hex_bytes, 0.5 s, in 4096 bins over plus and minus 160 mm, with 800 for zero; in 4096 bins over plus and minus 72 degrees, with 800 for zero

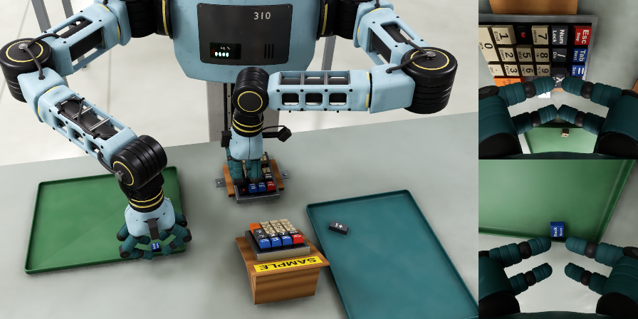R -152 756 530, 2 100 -7, 95 0 31, 14, tips 19 -15 109, 19 15 109, -19 15 109, -19 -15 109. L 5 739 709, -9 100 -1, 17 0 -99, 6, tips 19 11 109, 19 -11 110, -19 -8 107, -19 8 107. Base. Camera 781, 0 70 72, 100 0 0

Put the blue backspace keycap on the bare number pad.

8097FC87980580A807E0B80080080080080080080080080080080080080A811867800800800FFF800800800800800800800800800800800800800800800
